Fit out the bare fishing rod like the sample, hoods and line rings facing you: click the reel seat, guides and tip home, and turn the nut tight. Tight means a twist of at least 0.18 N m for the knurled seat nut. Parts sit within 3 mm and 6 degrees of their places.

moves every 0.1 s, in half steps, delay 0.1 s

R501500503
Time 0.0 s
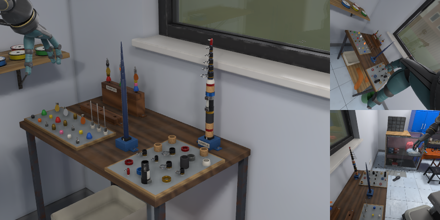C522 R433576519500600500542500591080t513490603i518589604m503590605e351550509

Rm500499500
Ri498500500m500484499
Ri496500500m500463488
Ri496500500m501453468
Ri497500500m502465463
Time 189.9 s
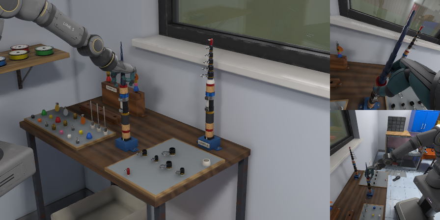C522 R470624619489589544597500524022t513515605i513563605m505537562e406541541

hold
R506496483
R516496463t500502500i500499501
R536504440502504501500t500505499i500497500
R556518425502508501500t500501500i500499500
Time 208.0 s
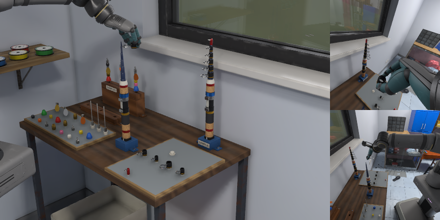C522 R479585609527588538582500442008t513524604i513553605m505537557e383547556

R434464539
R454496527500504500500
R472516516
R488520506
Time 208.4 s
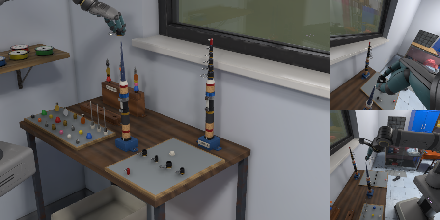C522 R469579616528588538581500441008t513524604i513553605m505537557e379547556

hold
hold
hold
hold
R508500506
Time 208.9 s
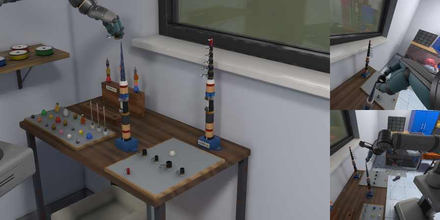C522 R468582616528588538580500440008t513524604i513553605m505537557e377548556

R514502511
R516512512
R512520508
R506530505t501505499m500501499
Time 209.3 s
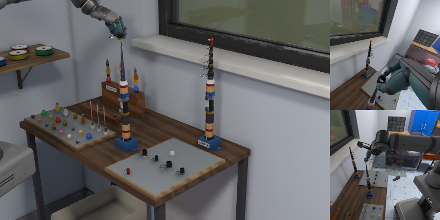C522 R470583618528588538580500440008t513524604i513553605m505537557e379549558

R504536502
R502546501
R500554500
R500560500
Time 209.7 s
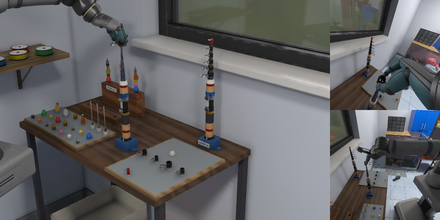C522 R470590618528588538580500440009t513524604i513553605m506537556e379550559

R501562498
R501562498
R501562498
R502560501
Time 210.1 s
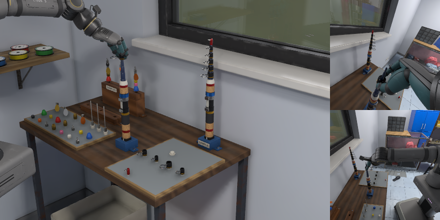C522 R470601618528588538580500440009t513524604i513553605m506538556e377552561

R503560499
R503556499
R501550498
R500538500
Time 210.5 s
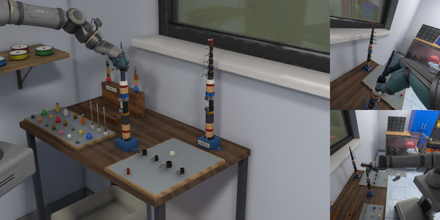C522 R470611618528588538580500440009t513524604i513553605m506538556e376556564

R501528498t500504499i500497499
R503516499t500501500i500499500
Rt500499500i500501500
Rt500498500i500501500
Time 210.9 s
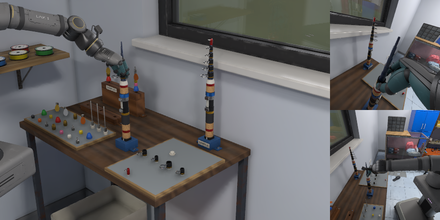C522 R470616618528588538580500440009t513524604i513553605m506538556e376558565

R500500500t500498500i500502500
Rt500498500i500503500
Rt500496500i500505500
Rt500497500m500499503
Ri500503500m500499504
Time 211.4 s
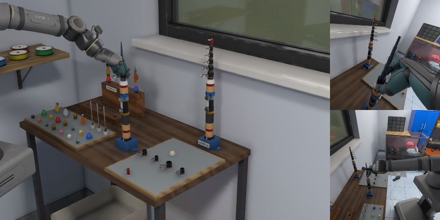C522 R470616618528588538580500440015t513520604i513558605m506537556e376558565

Rm500500505
R499498497i500501500m500500504
R488496488
R477494478
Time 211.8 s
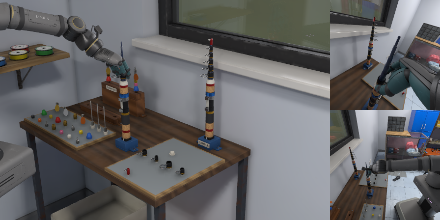C522 R470616618528588538580500440017t513519604i513560605m506537561e376558565

R472492471
R472494471
R481496480
R492498489499500502500
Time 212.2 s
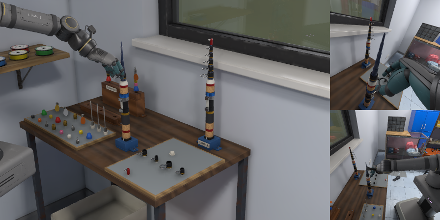C522 R465615614528588538580500441017t513518604i513560605m506536562e371554562

hold
hold
hold
R500486504493500501500t500502500i500497500
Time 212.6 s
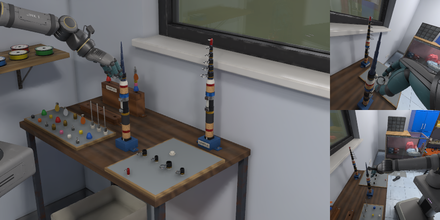C522 R464615613528588538580500441017t513518604i513560605m506536562e370554561

R501472512484500501500t500505500i500495500
R501468525468502502500
R500476536456502503500i500496499
R500490536456504503500t500501500i500499500
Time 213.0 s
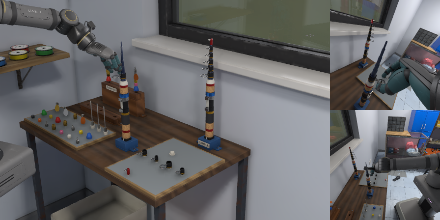C522 R464610615527593527580494440011t513523604i513556605m506536562e372555562

R501498530463502502500t500501500i500498500
R502506519477502502500t500504499i500496499m500500498
R501514512488502503500t500501500i500499500m499500500
R502518505t500499500i500502500m500500501
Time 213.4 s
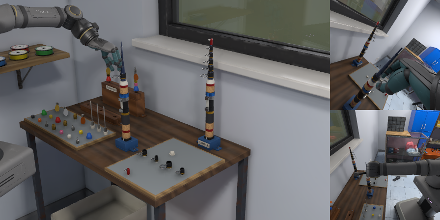C522 R464610619526596507579483442008t513524604i513554605m506537562e379563569

R503518504
R504518502m500500501
R504520502
R504524500
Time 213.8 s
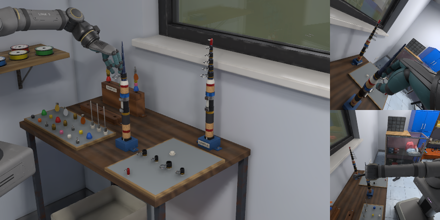C522 R464613620525597505579483441010t513523604i513555605m505536563e381565571

R504528502i499500501
R504528502499498502500
hold
Ri499502502
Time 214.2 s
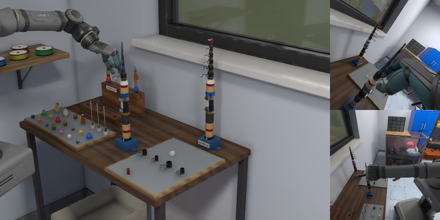C522 R464613620527596505579481441009t513523604i513554604m505536563e380566571

hold
Ri499503502
R503526504
R502510501
R501492498
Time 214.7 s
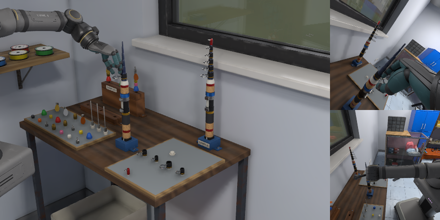C522 R464613620528596505579480442010t513523604i513555606m505536563e380566571

R493482488
R484476472i500501500
R476480448504502502500i500499499
R476492431504504500500t500499500i501500499
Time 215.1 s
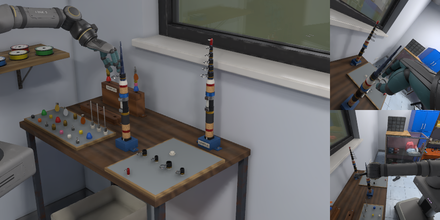C522 R463611618526597505579482442011t513523604i512557607m505536563e378563569

R488516414507504499500t500497500i501501499
R503540406509500500500
R526560406512498499500i500502500
R544574410513494500500
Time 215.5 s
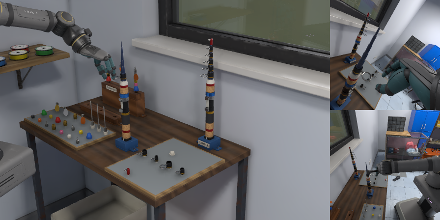C522 R460612605526596509579484440013t513521604i513557605m505536563e370555562

R561580420515494501500
R571582428516492499500
R579582438516494499500
R584582445514494498500
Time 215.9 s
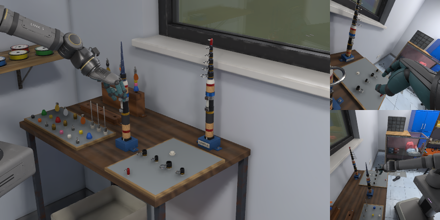C522 R471628589526595520581490442014t513520604i513558605m505536563e372553561

R587582453516496499500
R590584457516500499500
R589586463516506499500
R588588469516514499500
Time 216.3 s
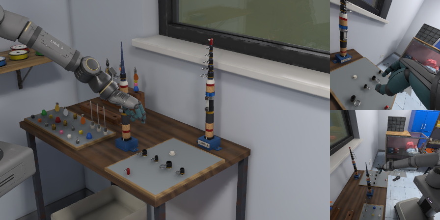C522 R486642581526592528582494443014t513520604i513558605m505536563e385557565

R579588478514520498500
R568586484514526498500
R546576491510522498500
R527560495507516499500
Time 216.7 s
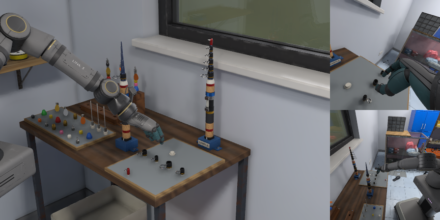C522 R499657577531589533574499433014t513520604i513558605m505536563e400568570

R510536498503508499500
R503516499
R500504500501502498500
hold
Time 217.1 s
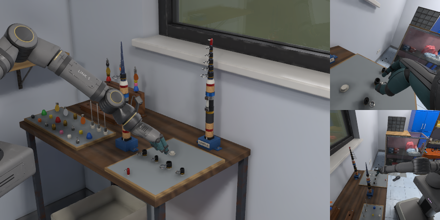C522 R501664577533589533570500429014t513520604i513558605m505536563e403576572

hold
R518510495
R532520493
R537534491
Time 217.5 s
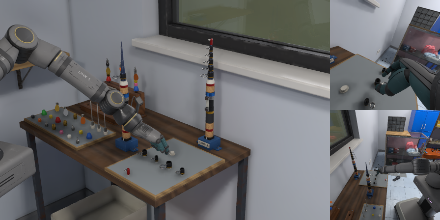C522 R502664577534588533570500429014t513520604i513558605m505536563e403577572

R528542493
R515544496
R504538500
R501530498
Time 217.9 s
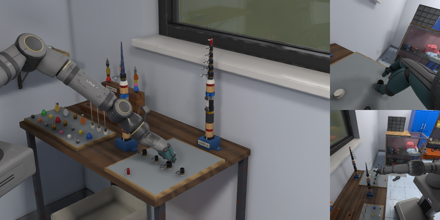C522 R507672575534588533570500429014t513520604i513558605m505536563e409583572

R500522500
hold
hold
R500500500
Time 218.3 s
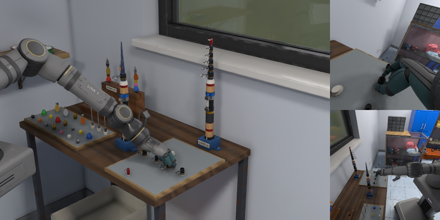C522 R507675575534588533570500429014t513520604i513558605m505536563e410587572

Rt500502500i500497500
Rt500504500i500495500
Rt500504500i500495500
Rt500504500i500495500
Rt500503500i500495500
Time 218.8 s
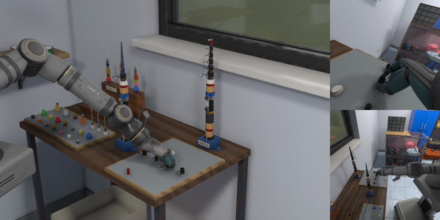C522 R507675575534588533570500429009t513524604i513554606m505536563e410587572

Rt500499500i500497500
Rt500503499i500495498m500500499
Rt500504499m500500497
Rt500507499i501494499
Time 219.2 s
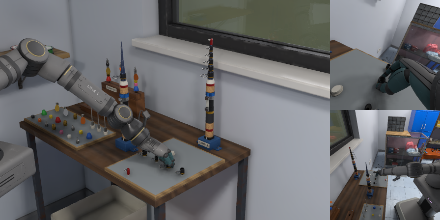C522 R507675575534588533570500429007t513524604i513551605m505537562e410587572

Ri501495499m500500497
Rm500500497
hold
Ri500494498m500500498
Rm500500498
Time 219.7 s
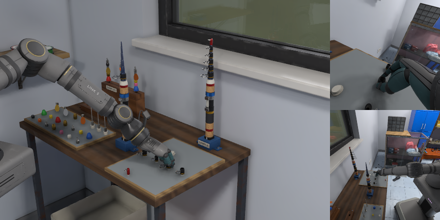C522 R507675575534588533570500429007t513525605i513551606m505537558e410587572

R500498500i501494498
R500486500
R500470500
R497444501
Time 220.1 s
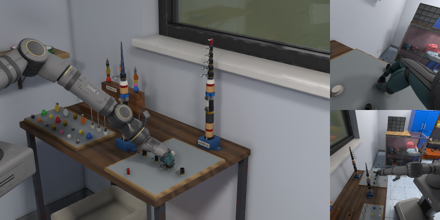C522 R507675575534588533570500429007t513525605i513551605m505537556e409587572

R491420505
R483394512
R475378519500498500500
R466370524e452404475
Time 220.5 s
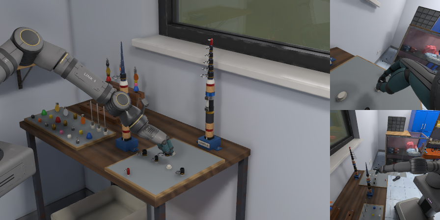C522 R506662576534588533570500429007t513525605i513551605m505537556e406577571

R460372527e448410470
R457372530499498502500e443420466
R456374532e441432465
R454376535
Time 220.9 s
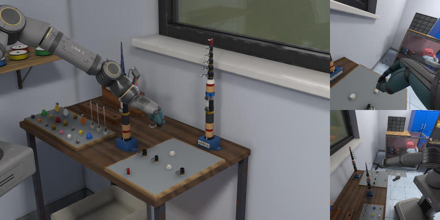C522 R500642580534588533571500429007t513525605i513551605m505537556e397561567

R452378539500498500500
R450380543
R450380544
R448382548
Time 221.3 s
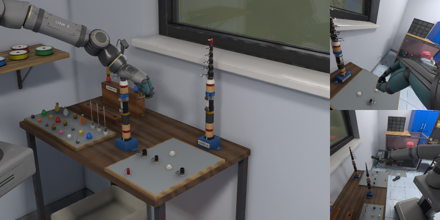C522 R491618588533588534572500430007t513525605i513551605m505537556e387551560

R448384553
R445388558
R444392562
R442398570500502500500
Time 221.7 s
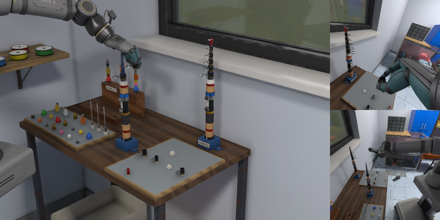C522 R481597597533588534572500430007t513525605i513551605m505537556e380546555

R441408576
R447434577500504500500
R456462572500504500500
R472494553500504500500
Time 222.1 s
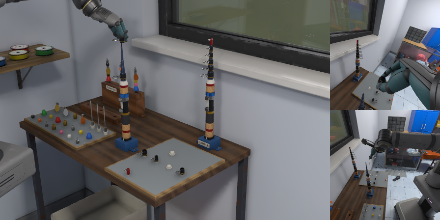C522 R472582608533588533571500430007t513525605i513551605m505537556e379547556

R485514535
R495518515
hold
hold
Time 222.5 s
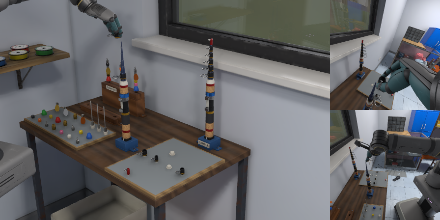C522 R467581617534588532570500428007t513525605i513551605m505537556e380551560

hold
hold
R509500504
R518502509
R520510510
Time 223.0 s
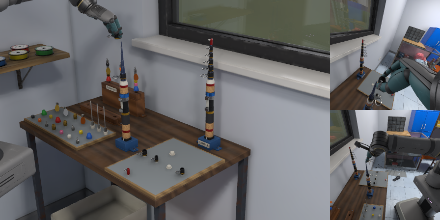C522 R467582617534588533570500428007t513525605i513551605m505537556e380551560

R514518507
R508528502
R504536500
R502546501
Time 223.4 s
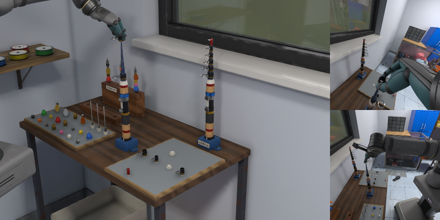C522 R470585618534588533570500428007t513525605i513551605m505537556e382553562

R502554501
R500560500t501506498i500495499
R501562498
R501562498
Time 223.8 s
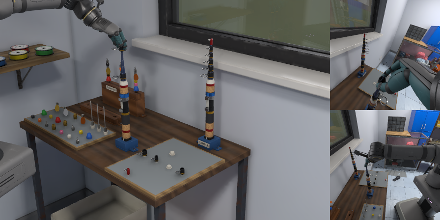C522 R470594619534588533570500428007t513525605i513551605m505537556e381555563

R503560499
R503556499
R501550498
R500540500
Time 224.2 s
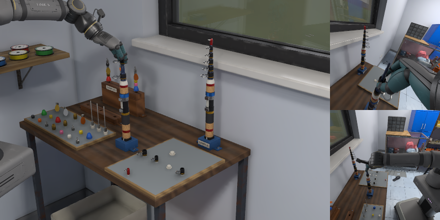C522 R470603619534588533570500428006t513525604i513552606m505537556e379557565

R500528500t501504499i501495499
R503516499t500501500i500498500
Rt500499500i500501500
Rt500499500i500501500
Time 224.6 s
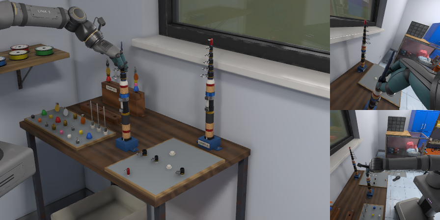C522 R470610619534588533570500428007t513525604i513552606m505537556e378559566

Rt500498500i500502500
R500500500t500498500i500503500
Rt500496500i500506499m500500501
Rt500496500m500499503
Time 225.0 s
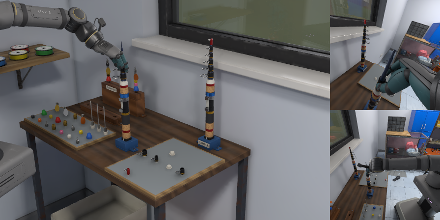C522 R470610618534588533570500428009t513523604i513554606m505537556e379559566

Rt500498500m500500504
Ri500501500m500500504
R501498498t500501500m500501503
R490496489i500499500m500500502
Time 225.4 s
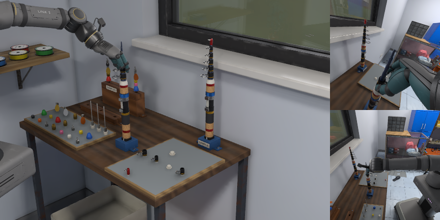C522 R470610618534588533570500428015t513520604i513559605m505536560e378559566

R479494479
R472494475m500500501
R474494476
R484496483
